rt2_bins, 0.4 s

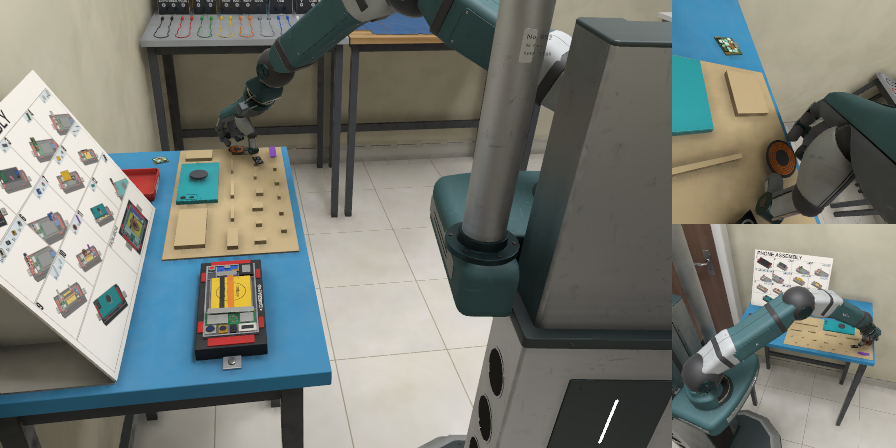R 521 558 7, -1 0 -100, 66 75 -1, 29, tips 16 17 107, 16 78 108, 6 44 74. Base. Camera -643 368 542, 85 -2 -53, -1 -100 3

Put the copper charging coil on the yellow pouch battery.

0 128 128 127 128 128 128 199 128 132 128 127 124 129 128 128 128 128 128 128
